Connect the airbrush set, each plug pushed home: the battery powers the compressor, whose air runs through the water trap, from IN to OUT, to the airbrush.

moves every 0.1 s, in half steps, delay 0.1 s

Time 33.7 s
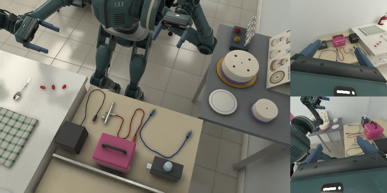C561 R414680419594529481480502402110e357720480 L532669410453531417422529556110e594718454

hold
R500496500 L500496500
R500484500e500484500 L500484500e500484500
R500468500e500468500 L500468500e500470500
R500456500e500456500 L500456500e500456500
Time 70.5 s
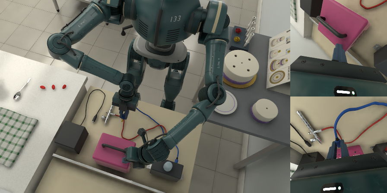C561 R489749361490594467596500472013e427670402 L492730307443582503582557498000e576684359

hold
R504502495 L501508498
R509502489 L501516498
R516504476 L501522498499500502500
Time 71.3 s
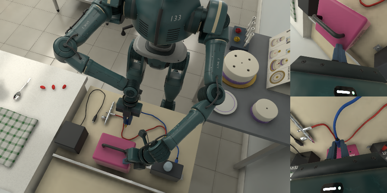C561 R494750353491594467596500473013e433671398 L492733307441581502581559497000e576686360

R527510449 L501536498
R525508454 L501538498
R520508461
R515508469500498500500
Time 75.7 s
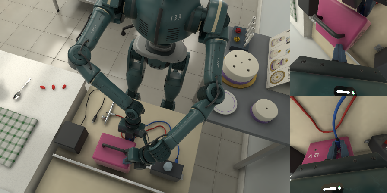C561 R497754332491594467596500473013e446676392 L492733307441580501580559497000e576687360

R499504493496500500500
L499508493
hold
hold
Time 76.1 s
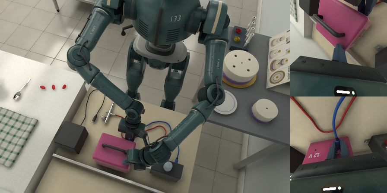C561 R497754332490594467596500473013e446676392 L492733306440580502580560497000e576687360

hold
R500504496
R500504500
hold
R500504500498500499500
hold
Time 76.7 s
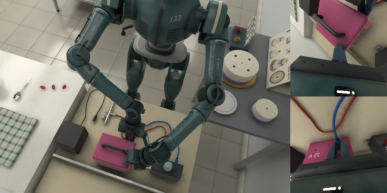C561 R497754332490593466596500473013e445676392 L492733306440580502580560497000e576687360

hold
R500502500500498500517
hold
hold
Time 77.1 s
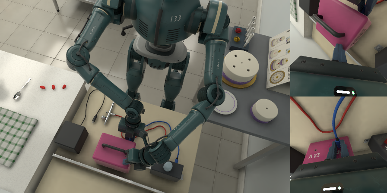C561 R497754332490593465596500473018e445676392 L492733306440580502580560497000e576687360

hold
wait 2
R500502500
R500498504
R502492512
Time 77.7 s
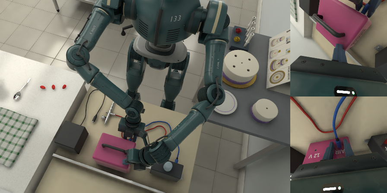C561 R497754332491593465596500473030e445676392 L492733306440580502580560497000e576687360

R500484526
R496480542502502501497
R490480552503510499500
R483484558505518498500
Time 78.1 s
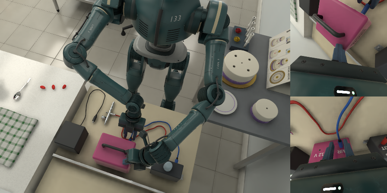C561 R497751338490593465596500473030e442673393 L492733306440580502580560497000e576687360

R474490552509534495500
R467494543514550493500
R461500532517564490500
R462502525516574487500
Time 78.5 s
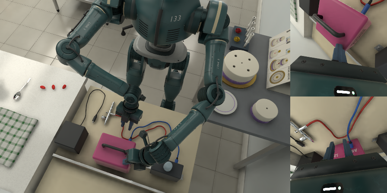C561 R492748349486595473587499450027e436672396 L492733306440580502580560497000e576687360

R463502522515578484500
R464502520514580482500
R465502518510580480500
R465504516506580479500
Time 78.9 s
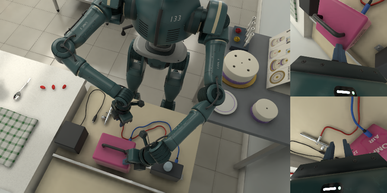C561 R484748355488599492545498411027e430675400 L492733306440580502580560497000e576687360

R468502515503580477500
R468502515500580478500
R468500511496578479500e451504551
R468502511494578478500
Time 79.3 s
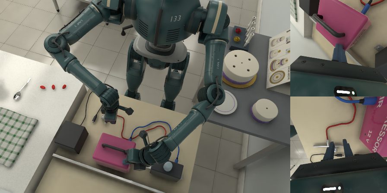C561 R476748358503600498486498401027e420678409 L492733306440580502580560497000e576687360

R466500510491580479500
R465500507488580482500
R464500505484578485500
R463500506482580486500
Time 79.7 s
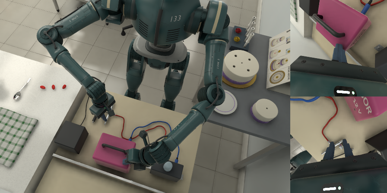C561 R469748361513598486432498427027e410680422 L492733306440580502580560497000e576687360

R460500508480580490500
R458500507480578492500
R458500507478578495500
R458504507479574498500e494512526
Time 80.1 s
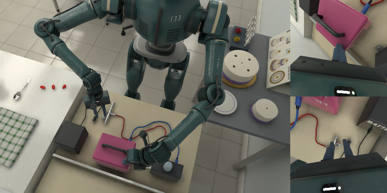C561 R460748362506593465403498478027e405682434 L492733306440580502580560497000e576687360

R464516505483562500500e499516513
R472528504487548501500e502520505
R483538504491530501500
R490542503496516500500
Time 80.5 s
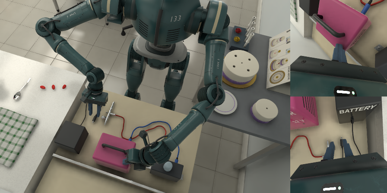C561 R452751364488588453403499524027e404686438 L492733306440580502580560497000e576687360

R496536500
R498524499
R499512497
R500506500
